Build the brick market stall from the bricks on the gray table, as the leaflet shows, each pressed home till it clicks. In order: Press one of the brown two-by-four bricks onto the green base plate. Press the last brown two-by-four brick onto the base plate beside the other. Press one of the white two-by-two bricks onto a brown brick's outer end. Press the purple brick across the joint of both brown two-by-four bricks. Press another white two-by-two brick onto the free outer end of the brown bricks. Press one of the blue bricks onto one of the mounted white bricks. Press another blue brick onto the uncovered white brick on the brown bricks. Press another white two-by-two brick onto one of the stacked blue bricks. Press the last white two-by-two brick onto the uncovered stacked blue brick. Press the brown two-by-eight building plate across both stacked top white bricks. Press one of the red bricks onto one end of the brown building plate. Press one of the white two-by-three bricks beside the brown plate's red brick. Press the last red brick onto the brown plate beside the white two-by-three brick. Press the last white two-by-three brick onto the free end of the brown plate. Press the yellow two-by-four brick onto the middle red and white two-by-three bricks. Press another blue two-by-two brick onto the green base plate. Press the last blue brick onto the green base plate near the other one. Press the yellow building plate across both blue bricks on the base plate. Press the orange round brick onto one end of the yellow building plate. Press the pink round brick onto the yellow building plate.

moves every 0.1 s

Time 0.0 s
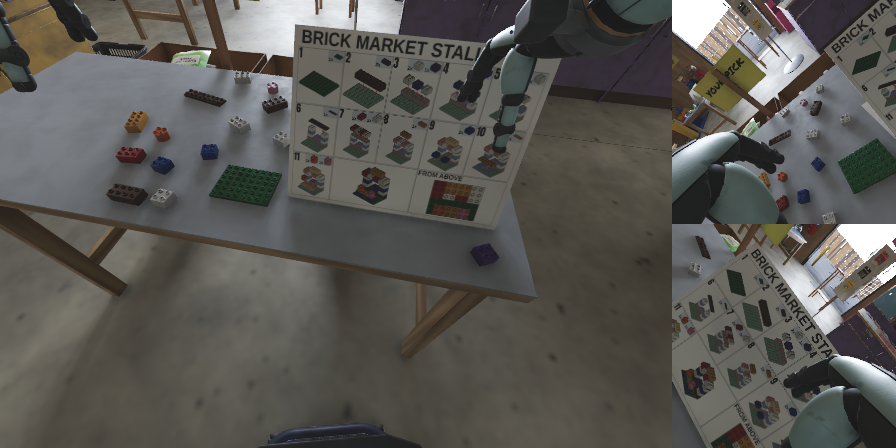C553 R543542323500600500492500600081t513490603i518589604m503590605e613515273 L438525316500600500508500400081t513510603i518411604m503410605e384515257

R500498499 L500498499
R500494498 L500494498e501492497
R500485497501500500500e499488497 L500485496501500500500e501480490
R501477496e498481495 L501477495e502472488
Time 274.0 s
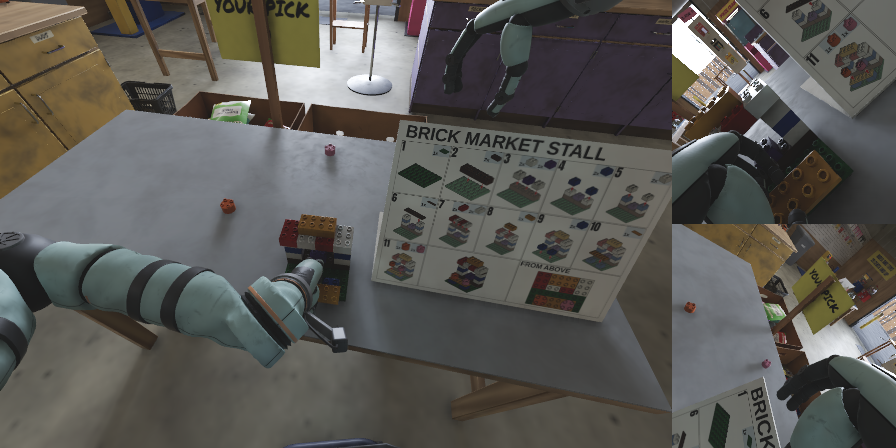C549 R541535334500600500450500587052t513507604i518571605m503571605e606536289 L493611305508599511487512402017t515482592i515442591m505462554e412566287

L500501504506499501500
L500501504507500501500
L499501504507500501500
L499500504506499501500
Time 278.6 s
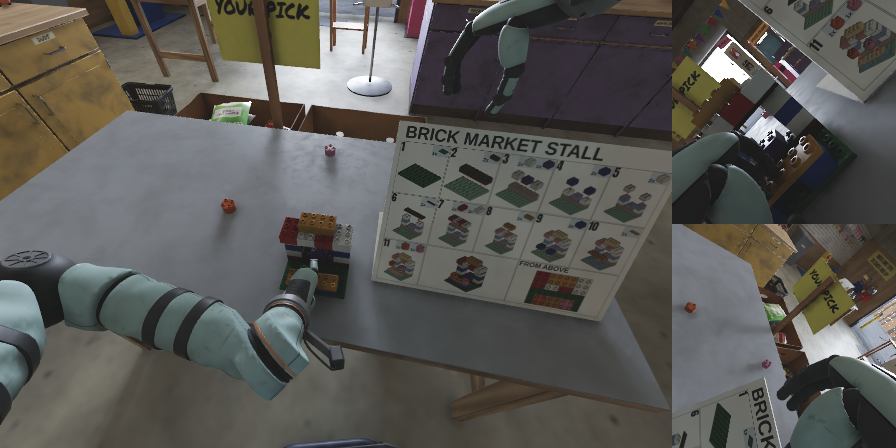C549 R541535335500600500450500587052t513507604i518571605m503571605e606536290 L490616309504595531490531405023t513484591i514435589m505463562e413573286

L500496499
L499491498i500505506
L499489497
L499487493i500502500
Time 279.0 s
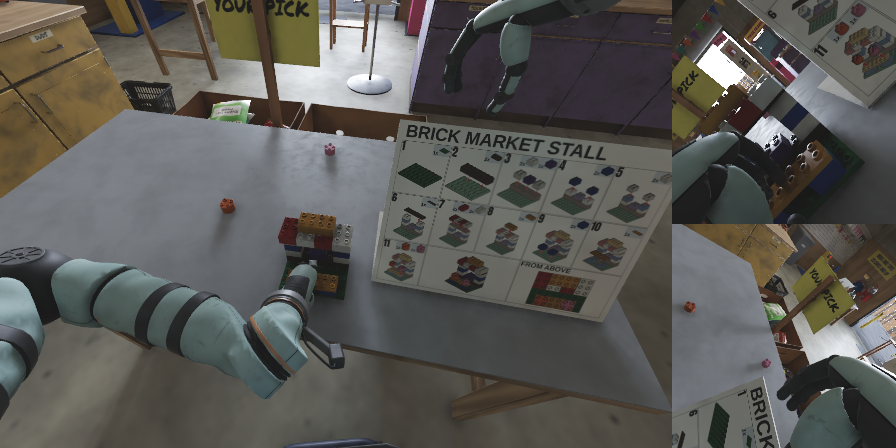C549 R541535334500600500450500587052t513507604i518571605m503571605e606536289 L490612307503596528489529405020t513484591i514440595m505463562e412572285

L499487488i500498497e500495502
L499490488e500496502
Li500497498e500499500
Li500499499
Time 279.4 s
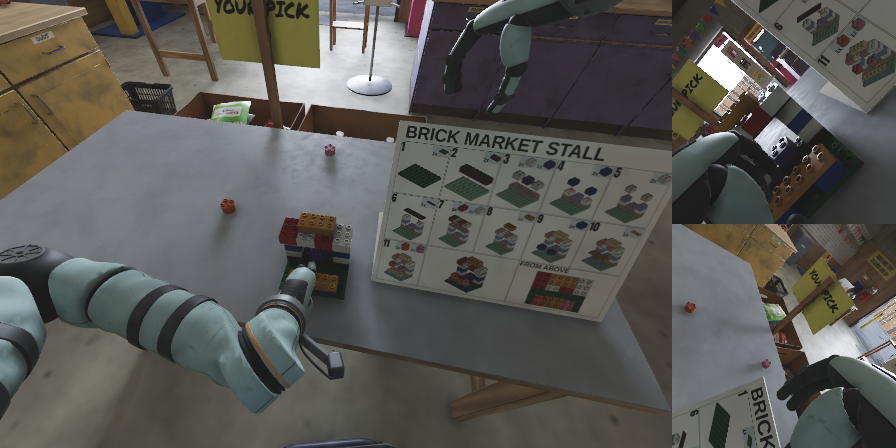C549 R541535334500600500450500587052t513507604i518571605m503571605e606536289 L489609304503596528489528405021t513484591i514437592m505463562e413571286

hold
hold
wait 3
L500499498
hold
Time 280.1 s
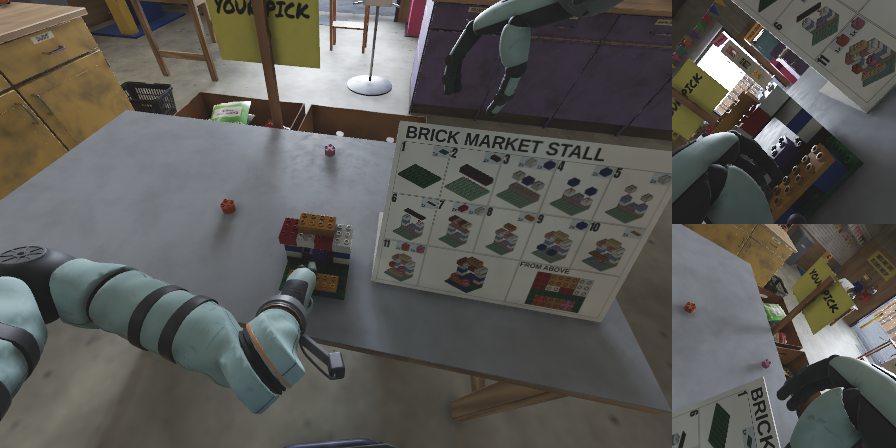C549 R541535334500600500450500587052t513507604i518571605m503571605e606536289 L489610304503596528489528405021t513484591i514438592m505463562e413571286

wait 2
Li500499501
Lt501504506i500493507m499499509
Lt501513512i501484512m499488529
Lt500522512i502479510m498469539
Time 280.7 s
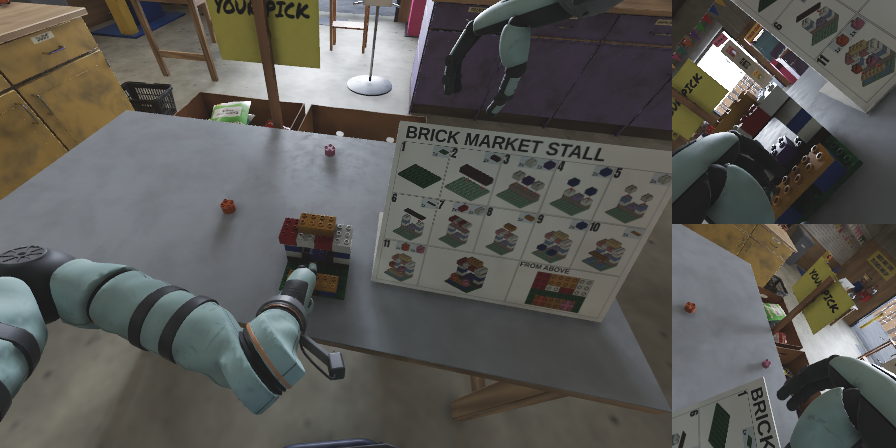C549 R541535334500600500450500587052t513507604i518571605m503571605e606536289 L489610304503596528489528405038t514493600i514424602m504459583e413572286

Lt500521506i504485505m499452531
Lt499513501i502491501m499464514
Lt499506499i502496500m500478502
Lm500489499
